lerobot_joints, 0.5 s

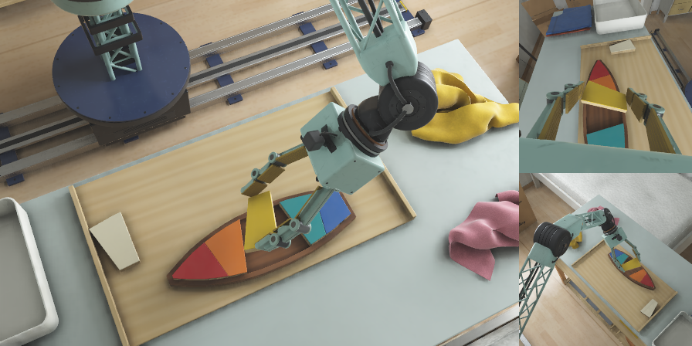R joints -16 62 68 -43 72 -34, 965 46 914, -3 -68 -74, -96 23 -18, 106. Torso joints 144. Camera 1269 -149 1804, -38 23 -89, 45 89 4
{"j1.pos": -16.2, "j2.pos": 62.3, "j3.pos": 68.1, "j4.pos": -42.6, "j5.pos": 71.7, "j6.pos": -34.2, "grip.pos": 60, "t1.pos": 143.8}

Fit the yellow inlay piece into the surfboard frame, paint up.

{"j1.pos": -18.2, "j2.pos": 70.2, "j3.pos": 61.6, "j4.pos": -51.4, "j5.pos": 79.2, "j6.pos": -45.6, "grip.pos": 53, "t1.pos": 143.8}
